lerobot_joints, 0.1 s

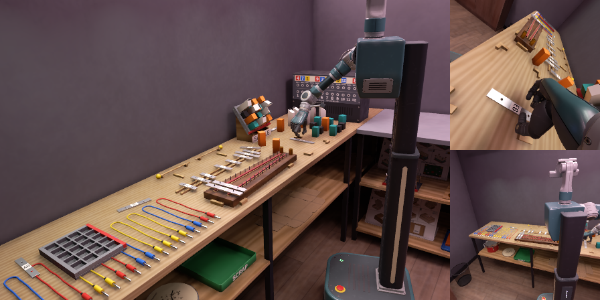R joints 41 80 -83 84 139 -41 -100, 380 -400 31, 0 1 -100, 42 91 1, 18, tips 17 24 107, 17 70 108, 6 43 74, -10 41 66, -21 39 60. Torso joints 800. Base. Camera 129 1561 670, 32 -88 -34, -95 -32 -6
{"j1.pos": 40.6, "j2.pos": 80.3, "j3.pos": -82.9, "j4.pos": 83.9, "j5.pos": 139.2, "j6.pos": -40.7, "j7.pos": -100.3, "grip.pos": 19, "thumb_x.pos": 17.1, "thumb_y.pos": 23.8, "thumb_z.pos": 106.6, "index_x.pos": 16.8, "index_y.pos": 70.1, "index_z.pos": 107.6, "middle_x.pos": 6.5, "middle_y.pos": 43.3, "middle_z.pos": 74.4, "ring_x.pos": -9.7, "ring_y.pos": 40.6, "ring_z.pos": 65.8, "little_x.pos": -20.9, "little_y.pos": 39.0, "little_z.pos": 59.8, "t1.pos": 800.5, "forward.pos": 0.0, "left.pos": 0.0, "turn_left.pos": 0.0}

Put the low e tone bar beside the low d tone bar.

{"j1.pos": 40.0, "j2.pos": 79.6, "j3.pos": -82.8, "j4.pos": 82.6, "j5.pos": 139.8, "j6.pos": -41.1, "j7.pos": -101.6, "grip.pos": 19, "thumb_x.pos": 16.8, "thumb_y.pos": 23.4, "thumb_z.pos": 106.8, "index_x.pos": 16.7, "index_y.pos": 69.9, "index_z.pos": 107.6, "middle_x.pos": 6.5, "middle_y.pos": 43.3, "middle_z.pos": 74.5, "ring_x.pos": -9.8, "ring_y.pos": 40.5, "ring_z.pos": 65.0, "little_x.pos": -21.1, "little_y.pos": 39.1, "little_z.pos": 59.3, "t1.pos": 800.5, "forward.pos": 0.1, "left.pos": 0.1, "turn_left.pos": 0.0}
